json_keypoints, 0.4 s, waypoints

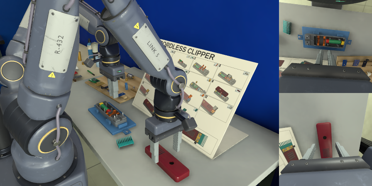R 348 -299 40, 0 0 -100, -100 2 0, 68. L 360 20 97, 0 0 -100, -1 100 0, 14. Base. Camera 17 -665 469, 50 74 -44, 82 -57 -3
{"right": {"points": [348.1, -298.8, 160.2, 392.0, -299.8, 40.2, 304.3, -298.0, 40.2]}, "left": {"points": [359.9, 20.9, 216.8, 360.1, 37.4, 96.8, 360.5, 3.1, 96.9]}, "base": [0.0, 0.0, 0.000]}

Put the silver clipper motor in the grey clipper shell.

{"right": {"points": [348.5, -298.5, 160.2, 392.3, -299.6, 40.2, 304.7, -297.8, 40.2]}, "left": {"points": [472.1, 144.5, 213.1, 469.9, 178.0, 93.0, 473.6, 110.4, 93.2]}}
